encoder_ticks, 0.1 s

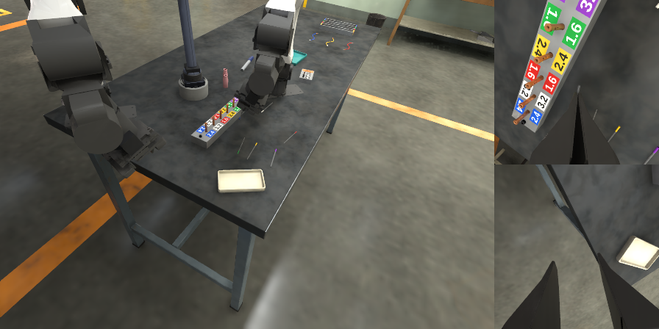R joints 9 22 82 73 69 -15, 390 -195 908, -1 36 -93, -43 84 33, 44. L joints 36 5 113 61 69 1, 226 105 873, -20 -30 -93, 53 77 -36, 1. Camera 832 -151 1317, -63 29 -72, 35 93 8
2156,2304,2978,2877,2837,1874,44,2454,2109,3330,2744,2833,2065,1

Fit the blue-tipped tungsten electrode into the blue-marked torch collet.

2194,2296,2996,2850,2753,1803,44,2424,2114,3346,2702,2748,1961,0
